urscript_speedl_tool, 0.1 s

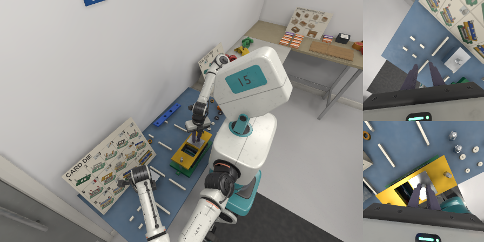R 101 899 643, 0 100 0, 95 0 31, 20. L -139 895 297, 0 100 0, -24 0 97, 38. Base. Camera 1896, 1 75 66, 100 -2 0

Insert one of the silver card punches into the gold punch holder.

speedl(in_tool([0.000, 0.000, 0.000, 0.00, 0.00, 0.00]), a=5) # right
rq_move(168) # right
speedl(in_tool([0.000, 0.000, 0.000, 0.00, 0.00, 0.00]), a=5) # left
rq_move(180) # left
set_base([0.000, 0.000, 0.00])
